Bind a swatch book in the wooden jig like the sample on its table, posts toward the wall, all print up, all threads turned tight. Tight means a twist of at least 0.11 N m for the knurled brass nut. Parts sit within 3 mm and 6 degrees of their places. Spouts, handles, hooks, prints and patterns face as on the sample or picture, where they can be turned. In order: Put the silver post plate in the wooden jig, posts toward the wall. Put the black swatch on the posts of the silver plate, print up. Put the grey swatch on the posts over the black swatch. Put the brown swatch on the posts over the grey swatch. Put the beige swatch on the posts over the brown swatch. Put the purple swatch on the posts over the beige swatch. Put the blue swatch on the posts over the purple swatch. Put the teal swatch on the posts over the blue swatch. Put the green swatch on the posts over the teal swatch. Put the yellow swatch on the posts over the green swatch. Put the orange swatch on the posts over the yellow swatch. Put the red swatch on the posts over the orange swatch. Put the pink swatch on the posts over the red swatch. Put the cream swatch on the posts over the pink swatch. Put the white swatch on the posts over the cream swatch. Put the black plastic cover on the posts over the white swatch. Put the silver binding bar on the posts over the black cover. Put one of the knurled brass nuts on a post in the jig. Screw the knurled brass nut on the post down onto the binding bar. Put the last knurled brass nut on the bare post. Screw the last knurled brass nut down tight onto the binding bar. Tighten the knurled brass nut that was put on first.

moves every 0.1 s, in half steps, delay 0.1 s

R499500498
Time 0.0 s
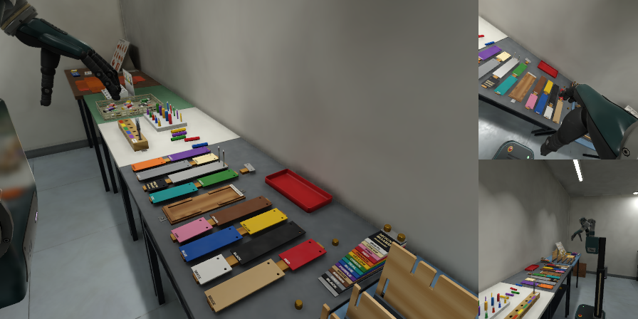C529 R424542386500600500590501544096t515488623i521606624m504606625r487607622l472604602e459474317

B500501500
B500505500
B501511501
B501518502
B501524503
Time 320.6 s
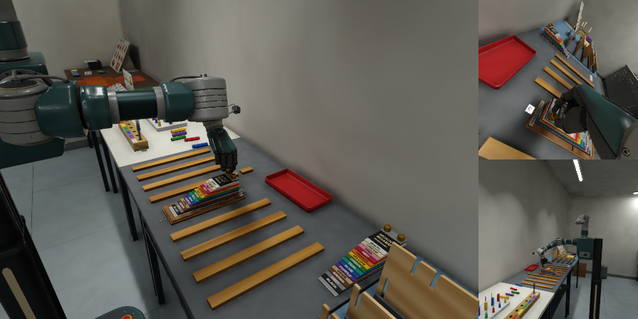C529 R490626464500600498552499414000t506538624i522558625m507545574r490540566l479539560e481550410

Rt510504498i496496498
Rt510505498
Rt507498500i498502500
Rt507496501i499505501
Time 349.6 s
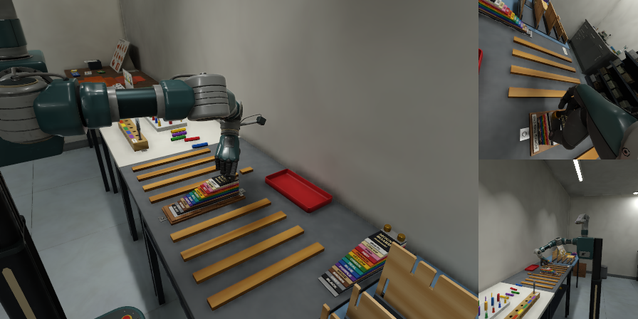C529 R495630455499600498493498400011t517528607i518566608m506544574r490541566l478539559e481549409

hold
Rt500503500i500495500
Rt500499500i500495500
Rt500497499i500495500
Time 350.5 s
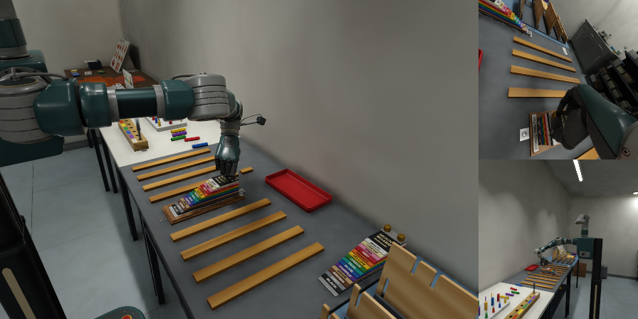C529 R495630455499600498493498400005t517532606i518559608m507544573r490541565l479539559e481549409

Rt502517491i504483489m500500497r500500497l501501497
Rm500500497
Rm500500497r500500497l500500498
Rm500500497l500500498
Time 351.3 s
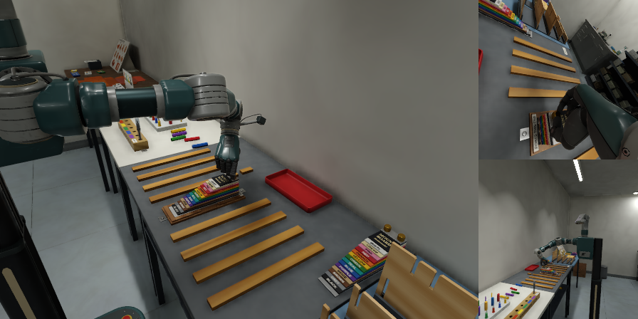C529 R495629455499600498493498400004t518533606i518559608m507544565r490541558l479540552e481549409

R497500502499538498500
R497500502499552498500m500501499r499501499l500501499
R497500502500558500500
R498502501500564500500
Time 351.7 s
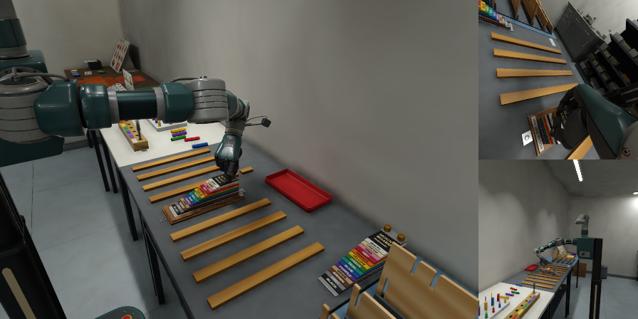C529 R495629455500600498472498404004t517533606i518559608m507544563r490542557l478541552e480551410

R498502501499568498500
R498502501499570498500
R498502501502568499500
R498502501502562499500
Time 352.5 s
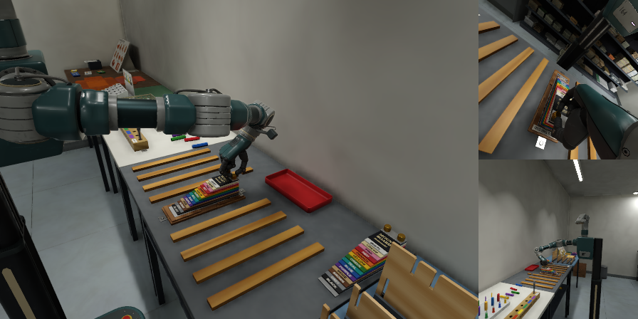C529 R495629456499600498410498456004t515533606i518559608m507545563r490542556l478541551e482556403

Rt503513493i503486492r500501499
Rt501504498i501495498r500501500
Rt500499500i500501500r500499500
Rt500498500r500499500
Rt500497500i500502500
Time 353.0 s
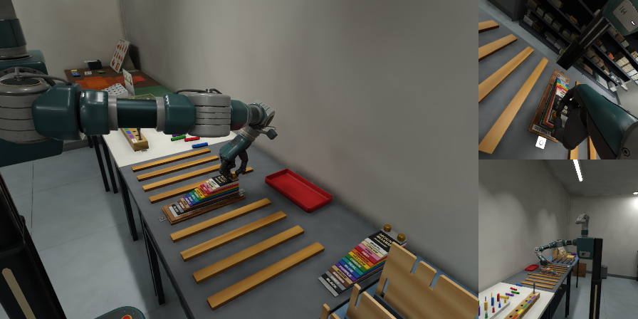C529 R495629456499600498410499456004t516533607i518560608m507545563r490542556l478541551e482556403

Rt500497500i500503500
Rt500496500i499506500m500499502r500500502l500499501
Rt501498500m500499506r500499504
Ri499503499m500498507l501498505
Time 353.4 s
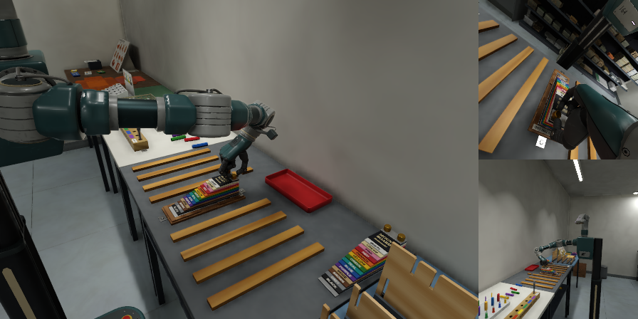C529 R495630456499600498410499456009t515530606i518562608m507545563r490542556l478541551e482556403

Ri500500499m500499507r500499506l501499504
Rt501500500m500500506
Rr500500504l500500504
Rr500500502
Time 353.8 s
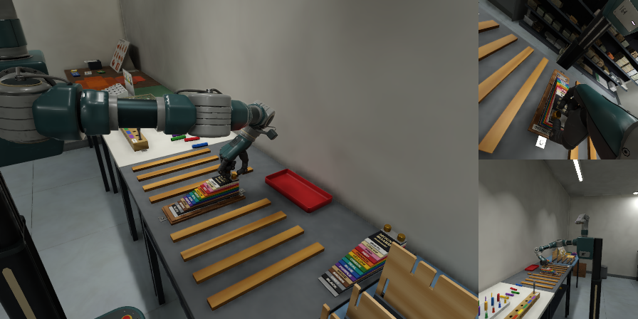C529 R495629456499600498410499456011t516528606i517566608m507543572r490540563l479539556e482556403

Rr500500502l501499502
Rl501500502
R496500501499494498500
R496500501500462500500l500500501
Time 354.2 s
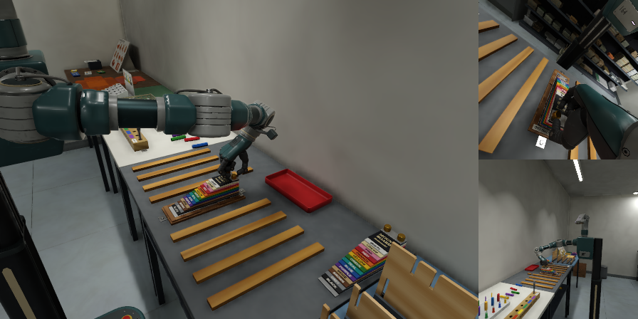C529 R495629456499600498410499456011t517528606i517566608m507543574r490540566l479539559e482556403

R494500499500426500500
R494498499500406500500
R494496499498402501500
R497498499498400501500e493472519
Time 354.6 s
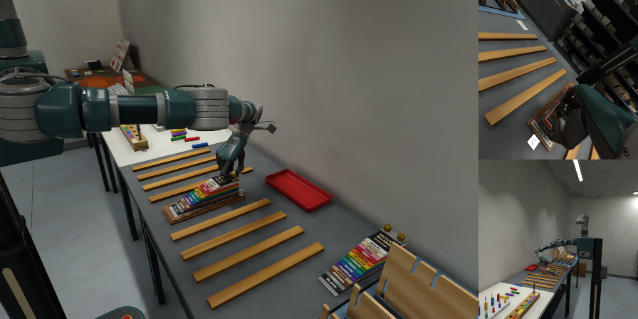C529 R495630456500600499443499418011t517528606i517566608m507543574r490540566l479539560e481555408

R499498498498406501500
R497498499500440500500
R497498499500476500500
R497500499
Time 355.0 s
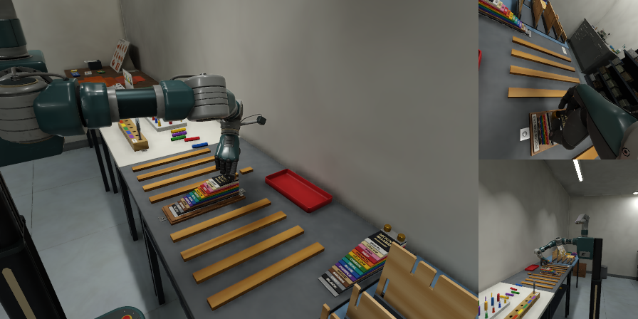C529 R495629455500600498493498400011t517528606i517566608m507543574r490540566l479539560e481549410

hold
Rt500503500i500497500
Rt501505500i501495500
hold
Rt500503500i500495500
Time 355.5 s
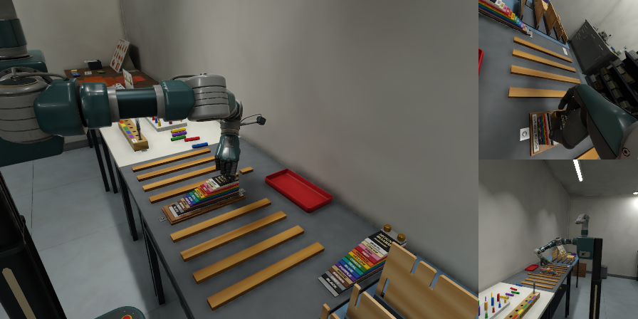C529 R495630455499600498493498400008t517530606i518563608m507543574r490540566l479539560e481549409

Ri500495500
Rt500497500
Rt500501498i500497498
Rt501508496i502492495m500500498r500500498l500501498
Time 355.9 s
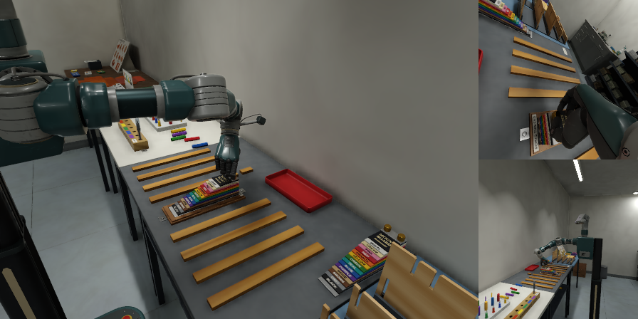C529 R495629455499600498493498400004t517532607i518559608m507543574r490540566l479539560e481549409

Rt502515493i503487492m500500497r500500497l501500497
Rt502516492i503485491m500500497l501500497
Rt501517491i503483489m500500497r500500497l501501497
Rt501517491m500500497r500500497l501500497
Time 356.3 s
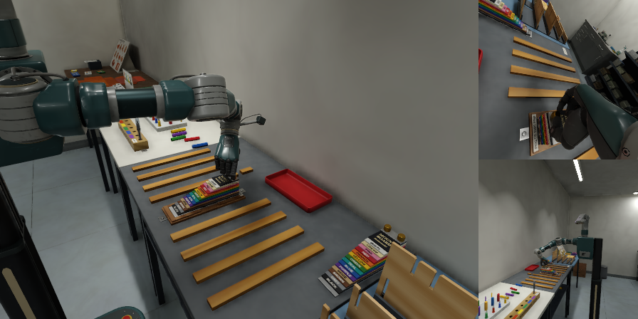C529 R494629455499600498493498400004t518533606i519559608m507543571r490540563l479539557e481549409

Ri503482489m500500497l500500498
Rm500500497r500500497l500500498
hold
Rm500500497r500501497l500501498
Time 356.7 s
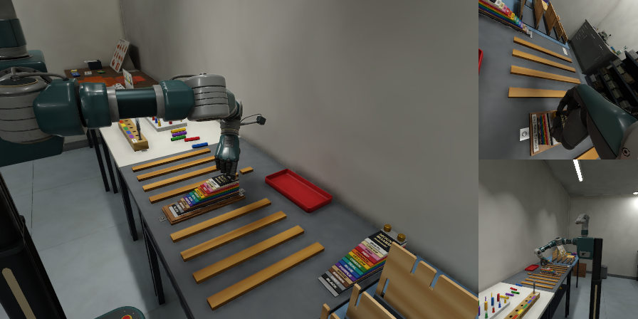C529 R495629455499600498493498400004t517533607i518559609m507543567r490540560l479540554e481549409

hold
R498500501500504500500
R498500501500520500500m500501498r500501499l500501499
R497500502500538500500
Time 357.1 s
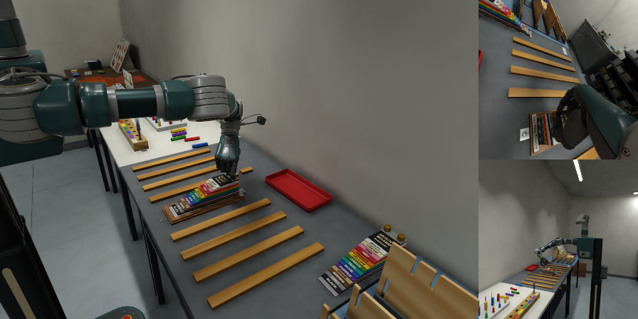C529 R495629455499600498491498400004t517533607i518559609m507544564r490541558l479541552e481549409

R497502502499552498500
R497502502499558498500t503517490r499501499l500501499
R497502502500564500500
R497502502502568499500
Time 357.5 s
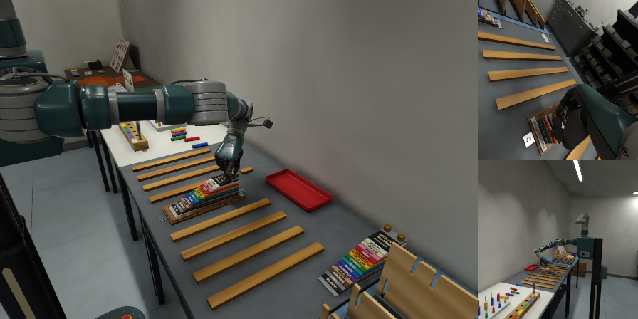C529 R495629456500600498456498410004t516533607i518559609m507545563r490542557l478542551e480552410

R498502501502570499500
R498502501500570500500
R498502501500564500500
R498502501499552498500
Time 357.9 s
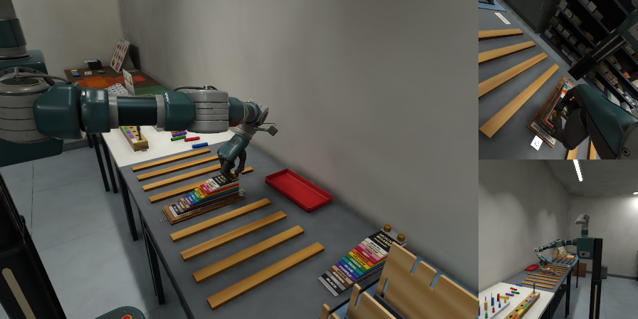C529 R495629456499600498420498440004t515533607i518559609m507545563r490542556l478542551e481556406

R498502501499532498500
hold
hold
R497498499500500500500
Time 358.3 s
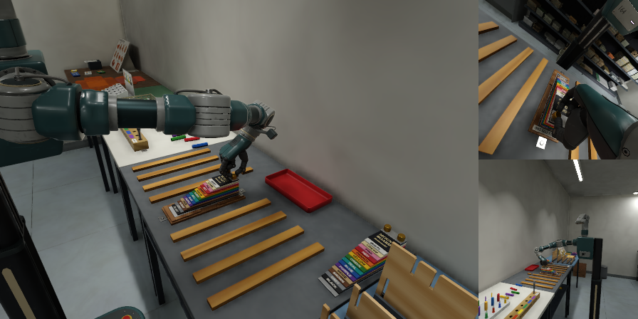C529 R495629456499600497410498456004t514533607i518559609m507545563r490542556l478542551e482557403

hold
Rt507517490m500501500r500501499
hold
Rt506515492i503485491r500501500
Rt502506497i501493497
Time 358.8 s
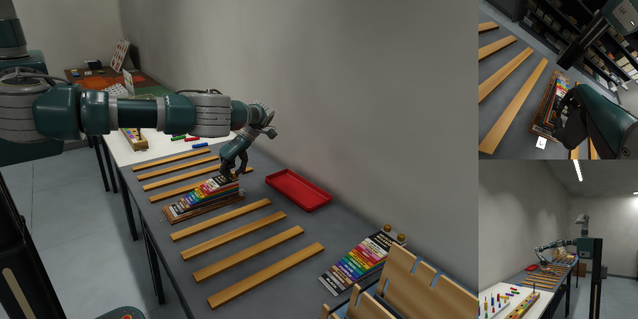C529 R495629456499600497410498456004t515533607i518559609m507545563r490543556l478542551e482556403

R498500501t499500500i499500500m500499500r500499500
Rt499499500i499501500r500499500
Rt500497500i500502500
R496500501i500503500
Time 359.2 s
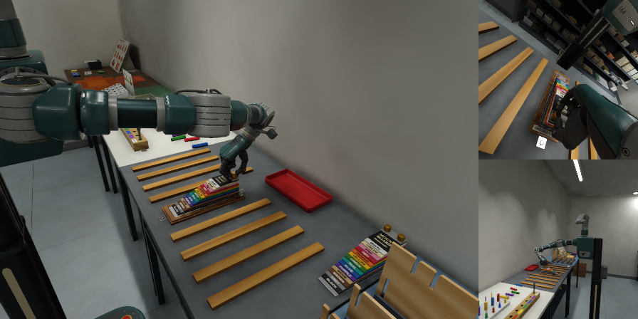C529 R495629456499600497410498456005t514532607i518560609m507545563r490542556l478542551e482557403

Rt500495500i499506500m500500501r500500501l500500501
Rt501497500i499505499m500499505r500499502l500499501
Rt502499500m500498507r500499506l500498503
Rm500499507r500499504l501498506
